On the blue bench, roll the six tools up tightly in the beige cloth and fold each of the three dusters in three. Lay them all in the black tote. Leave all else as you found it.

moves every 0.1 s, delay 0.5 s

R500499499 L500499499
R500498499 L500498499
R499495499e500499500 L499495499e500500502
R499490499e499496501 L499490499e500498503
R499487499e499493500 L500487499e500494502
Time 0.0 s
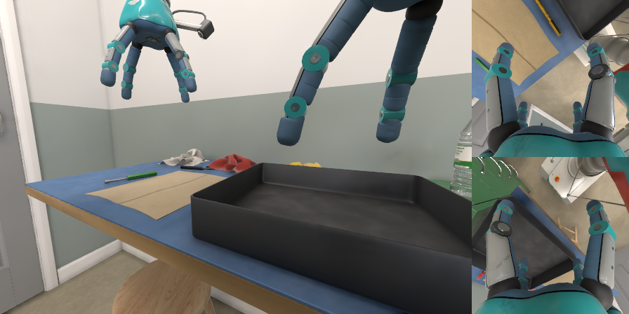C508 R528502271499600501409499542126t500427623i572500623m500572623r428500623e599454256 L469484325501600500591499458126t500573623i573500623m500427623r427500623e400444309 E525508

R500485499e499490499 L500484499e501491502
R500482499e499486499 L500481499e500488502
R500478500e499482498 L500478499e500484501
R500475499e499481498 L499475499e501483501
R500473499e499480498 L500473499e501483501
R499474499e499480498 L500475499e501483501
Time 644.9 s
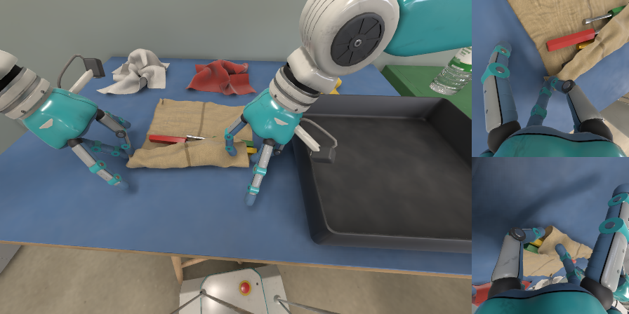C551 R506564302459591500409459501028t500479623i596500609m500521623r403500608e597499297 L449562304539591514586459531000t500505625i576500622m500496627r425500622e373490255 E491552

hold
hold
Rt500505500m500495500
hold
Rt500505500m500495500
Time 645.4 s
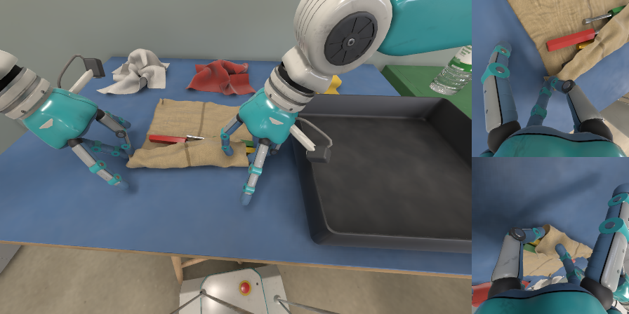C551 R504564302459591500409459501028t500479623i596500609m500521623r403500608e596499298 L449562304539591514586459531000t500505625i576500622m500496627r425500622e373490255 E491552

Rt500505500m500495500
Rt500505500m500495500
Rt500505500m500495500
Rt500505500m500495500
Rt500505500m500495500
Rt500505500m500494500
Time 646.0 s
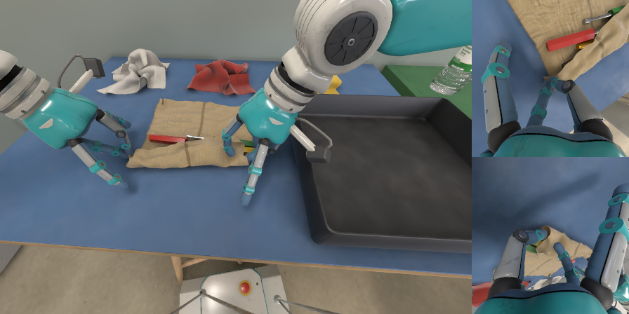C551 R504564302459591500409459501017t500485623i596500609m500515623r403500608e596499298 L449562304539591514586459531000t500505625i576500622m500496627r425500622e373490255 E491552

Rt500505500m500494500
Rt500505500m500493500
Rt500502499m500491501
Rm500490499
Rt500509495i499500501m500488492r501500501
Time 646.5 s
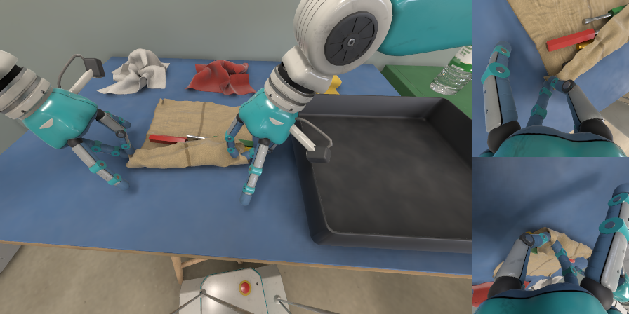C551 R504564302459591500409459501003t500493623i596500609m500509624r403500608e596499298 L449561304539591514586459531000t500505625i576500622m500496627r425500622e373490255 E491552

Rt500512494i496500503m500485488r503500503
Rt500514493i495500504m500484487r505500504
Ri495500504m500481487r506500505
Rt500511494i495500504m500478486r505500504
Rt500511493i495500504m500476485r505500504
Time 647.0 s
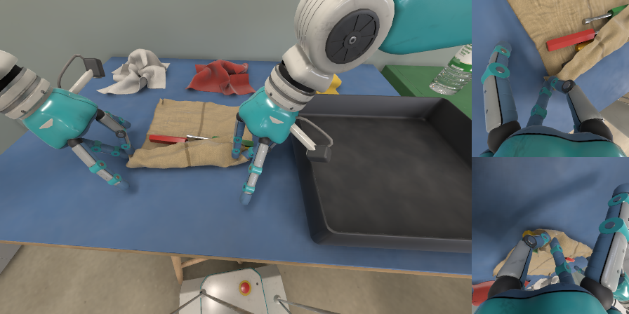C551 R504563302459591500409459501000t500492625i596500609m500505628r403500608e596499298 L449562304539591514586459531000t500505625i576500622m500496627r425500622e373490256 E491552

Rt500512493i494500504m500475484r505500504
Rt500511493i494500504m500476485
Rt500507496i496500502m500483490r501500501
Rt500506497m500484491r498500498
Ri501500499m500483491r497500497
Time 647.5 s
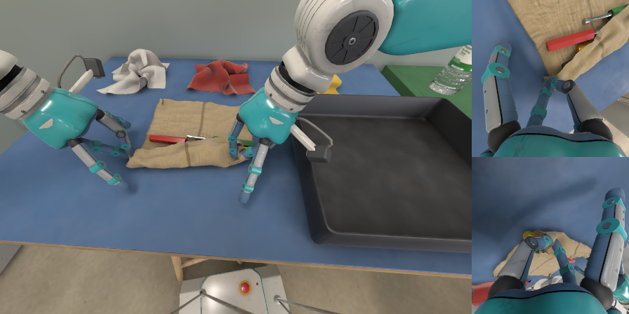C551 R504563302459591500409459501000t500497623i589500614m500509627r410500614e596499298 L449561304539591514586459531000t500505625i576500622m500496627r425500622e373490256 E491552

Rt500507496m500481490
Rt500508495i501500500m500480488r497500498
Rt500509495i499500501m500479488
Ri498500501m500478487r498500498
Rt500506497i499500500m500484491r498500499
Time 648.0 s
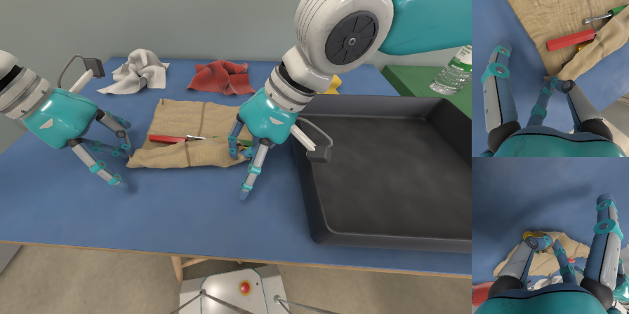C551 R504563302459591500409459501000t500497623i584500617m500510627r414500617e596499298 L449561304539591514586459531000t500505625i576500622m500496627r425500622e373490256 E491552

Ri501500499r498500498
Ri503500498r501500500
R500498499t500507496m500482490r501500500
R501496498i501500500m500481489r503500502
R501493498t500508495i499500501m500479488r503500502
R501491498t500509495i498500502m500478487r504500503
